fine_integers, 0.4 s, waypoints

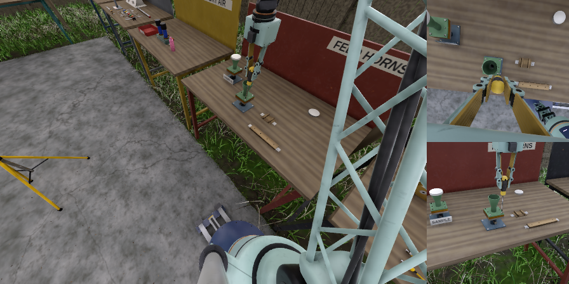R 791 387 268, 5 -2 -100, -45 -89 -1, 31. Camera 43 242 710, 49 25 -84, 45 -89 0
79141,38659,26777,30496,-7294,800,3050

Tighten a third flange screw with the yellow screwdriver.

79883,37022,26930,31440,1898,804,30
